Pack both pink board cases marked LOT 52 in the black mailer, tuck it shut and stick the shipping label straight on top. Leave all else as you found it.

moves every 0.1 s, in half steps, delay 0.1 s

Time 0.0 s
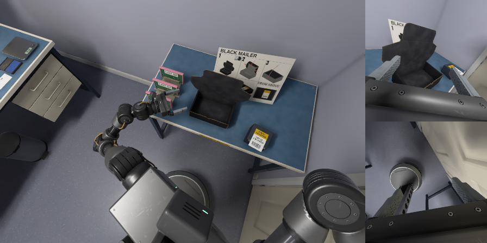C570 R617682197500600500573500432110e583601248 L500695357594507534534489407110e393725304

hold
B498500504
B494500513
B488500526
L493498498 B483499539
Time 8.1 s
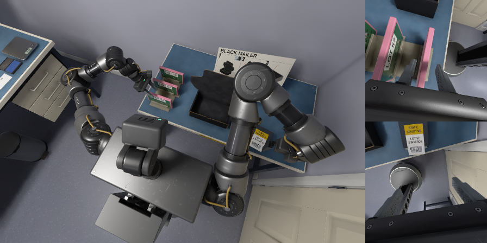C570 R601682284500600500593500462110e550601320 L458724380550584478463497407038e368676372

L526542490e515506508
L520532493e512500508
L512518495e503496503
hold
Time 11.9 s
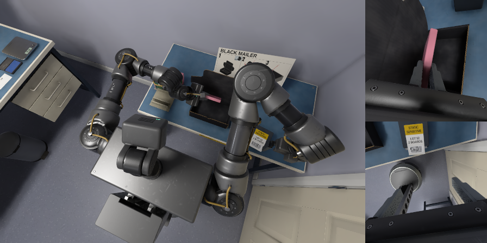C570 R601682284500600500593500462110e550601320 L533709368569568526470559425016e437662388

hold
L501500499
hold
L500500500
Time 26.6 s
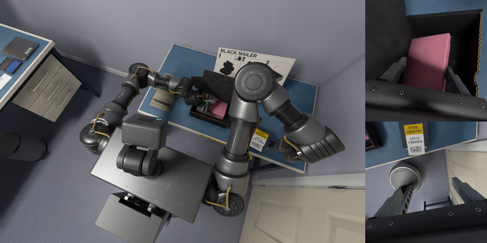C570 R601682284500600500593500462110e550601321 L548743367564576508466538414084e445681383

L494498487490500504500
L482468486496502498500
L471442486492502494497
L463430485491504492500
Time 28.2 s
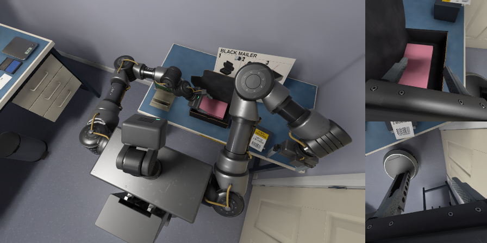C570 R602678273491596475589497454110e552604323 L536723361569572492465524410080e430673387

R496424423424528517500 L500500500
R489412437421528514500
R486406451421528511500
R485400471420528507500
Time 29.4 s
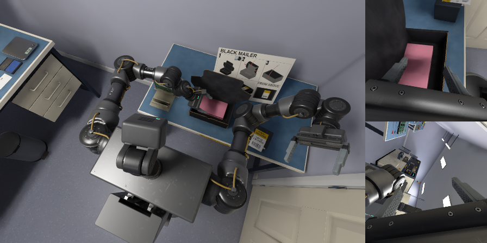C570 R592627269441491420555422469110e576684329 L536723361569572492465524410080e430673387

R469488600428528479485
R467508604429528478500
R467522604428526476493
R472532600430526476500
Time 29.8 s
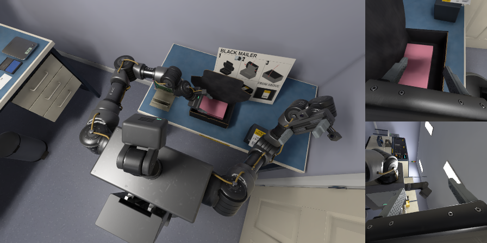C570 R586626289425467443539408502089e602707297 L536723361569572492465524410080e430673387

R475536598432526478493
R480532601430528476500
R484528603430528476494
R488534607432530475500
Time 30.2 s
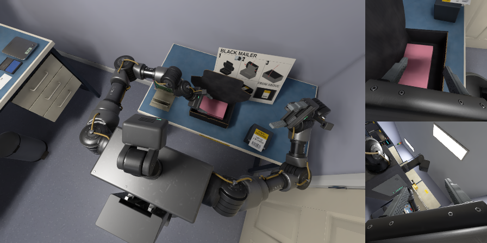C570 R582632309412460475527413541076e623698265 L537723361569572492465524410080e430673387

R493546609436530474493
R497560607438528470500
R497566605439524468494
R496568600440520465500
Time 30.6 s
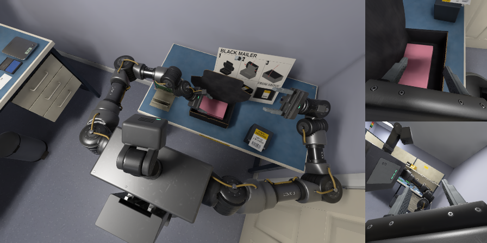C570 R580642331404473506523433571063e632676253 L536723361569572492465524410080e430673387

R493568595438516461493
R491566594439516458500
R489560593439518456495e485388564
R489558593440522451500
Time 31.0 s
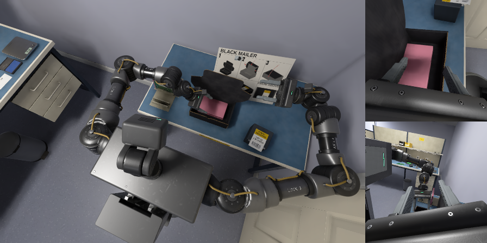C570 R579656350402503521518463591050e633659259 L537723361569572492465524410080e430673387

R489558593442526447500
R490562587448528442500
R491564580455528438500
R495556561465524443500
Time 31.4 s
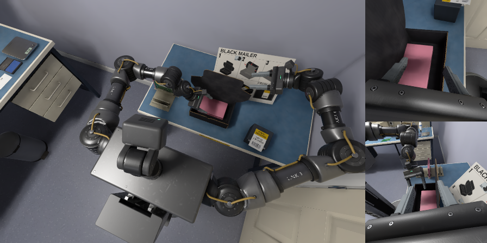C570 R577668367416546527527493596050e627637275 L537723361569572492465524410080e430673387

R498546540474518453500
R502526520486510472500
hold
hold
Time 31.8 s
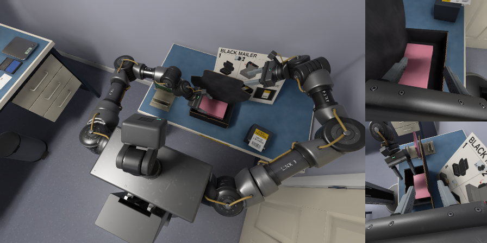C570 R577676375434570526536500593050e618624288 L536723361569572492465524410080e430673387

hold
hold
hold
R497500500
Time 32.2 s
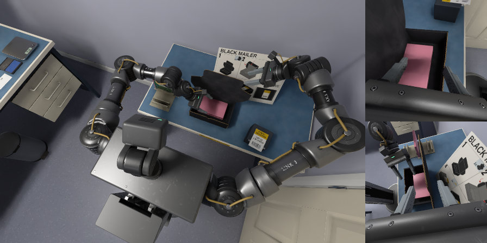C570 R577676375434570526536499593050e617624288 L536723361569572492465524410080e430673387

R496500501
R496500501
hold
hold
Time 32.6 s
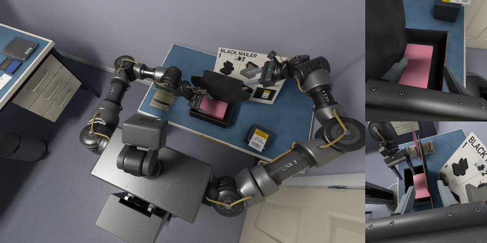C570 R577676375434570526536499593050e617624288 L536723361569572492465524410080e430673387

hold
hold
R478524509500500500497 L467484527513498499500
R458546516500500500484 L432470553527496497500
R446556521 L413460570536496498500
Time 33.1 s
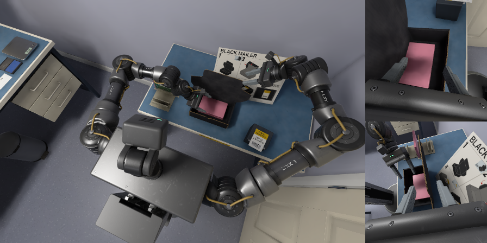C570 R575679376434570526536499593041e617625289 L533721364569572497466529411080e428672388

R448548523500500500486 L411460569534496499500
R454546517e491520526 L415460573533494498500
R464540511501500499493 L425466578531490499500
R477526499520500493500 L440476592527482500500e437478492
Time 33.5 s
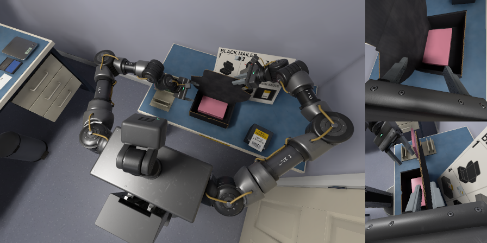C570 R565689380434571525535500594015e616631295 L515713379571569516470550419080e410665389

R488512489539500487500 L456488604521474503503
R495502483551502482500 L475500613513468502500
R495498480552502480500 L491506616508462503500
R493502477552500480500 L495514617505460503500
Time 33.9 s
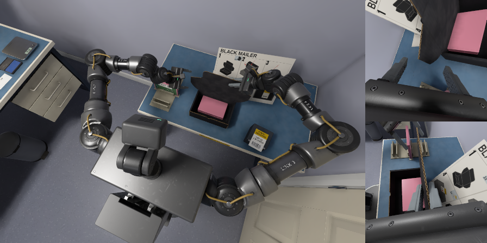C570 R562691378441568544534472590014e621634288 L508711400565566537484560422083e401663388

R493506477552500480500e533524441 L498516612505460503500
R493508477552500480500e528532448 L503514575508462509500
R493510480552500480500e525542456 L511508530511464512500
R494510481553500482500e522556462 L514500504511476509500
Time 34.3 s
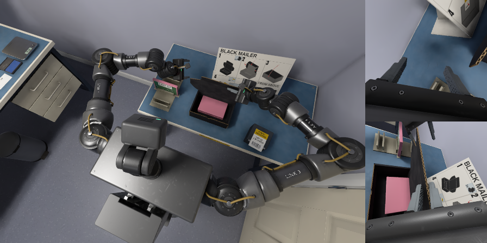C570 R560692373450556566528438573016e627638276 L507714419549567556502563423083e409662389

R497512484553500482500e520562463
R495514488552500480500
R493516490552500480500
R495516491552500480500
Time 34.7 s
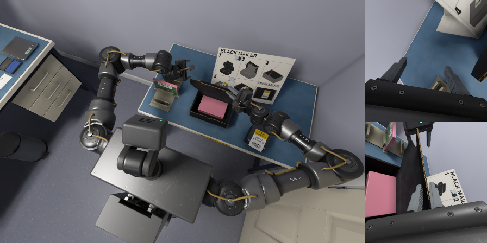C570 R559693370455534583517413546016e631650269 L508713418543566562506566425083e418660389

R498516491552502480500
R499516493552502480500
R500518497553500482500
R500518500553500482500e485584508
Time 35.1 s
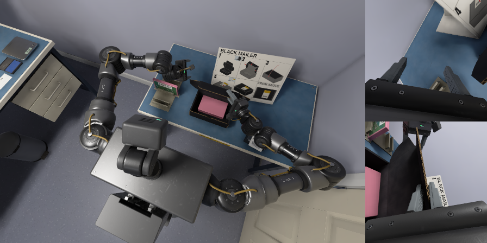C570 R558696368459509591505401512015e632667265 L509713418543566562506566425083e418660389

R500520500555500480500e479578519
R501520501554500479500
R501520501554500479500
R501520504553502482500
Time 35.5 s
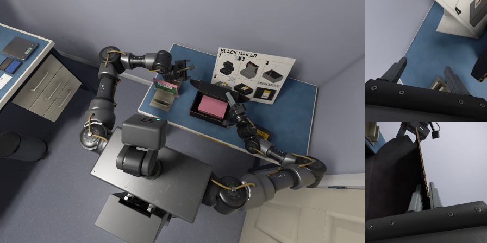C570 R558698368458482589491403477015e629682267 L508714418543566562506566425083e418660389

R500518503549500483506
R501508504514500495500
R500496506475500509513
R504492507454500517500e525442486
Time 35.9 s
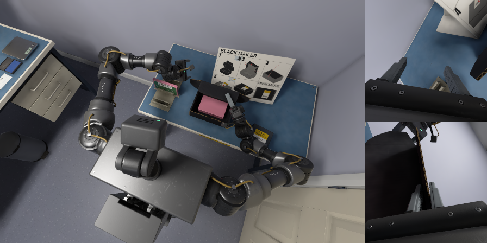C570 R558700368457468584484410458024e624692271 L508713418543566562506566425083e418660389

R504488507448498520506e526430484
R504486504448498520500e524428484
R503484506448498520507e521424487
R505486509449500518500e517418492
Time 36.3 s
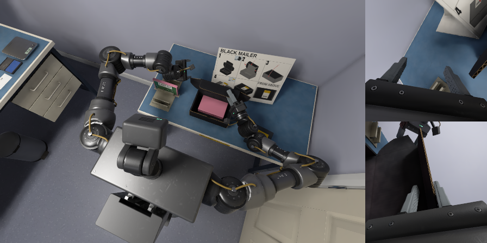C570 R558698369459494591498400492040e629680268 L509714419543566562506566425083e418660389

R509484510448500517507
R511482506447500518500
R516478494448500520506
R530468465455500516500
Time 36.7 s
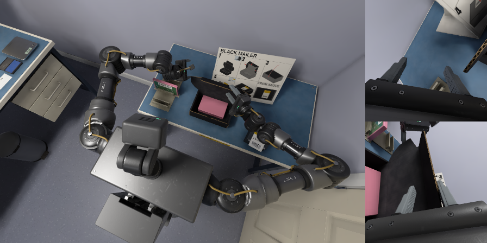C570 R560694371458520588511404527054e632663266 L509714419543566562506566425083e418660389

R549462440461502513506
R574482450465512512500
R593508478465524509505
R601536514467532508500e499478490
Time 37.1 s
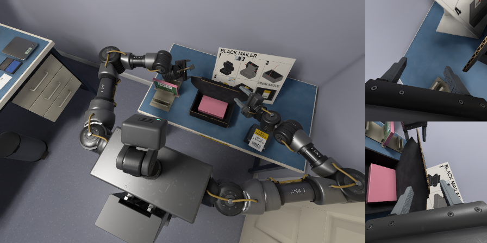C570 R572689362460539583522416550065e634651254 L509713418543566562506566425083e418660389

R598550538470536505505e498482518
R596558548473538506500e493484541 L498502504
R597558545474540504506
R598556544474542501500
